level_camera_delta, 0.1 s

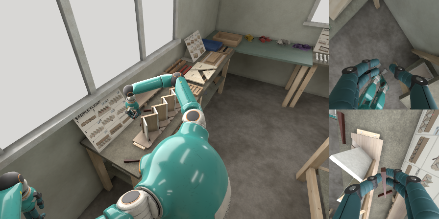R -217 863 936, 0 99 13, -96 -3 27, 3, tips 0 -11 144, 12 10 146, -12 9 146. L -532 827 306, 0 100 -1, -31 1 95, 21, tips 0 20 146, 12 -19 147, -12 -18 146. Base. Camera 1064, 0 65 76, 100 1 0

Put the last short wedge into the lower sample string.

R516474491500492500497t500523487i500482491m500482491 L500500500t500500500i500500500m500500500 B500500500
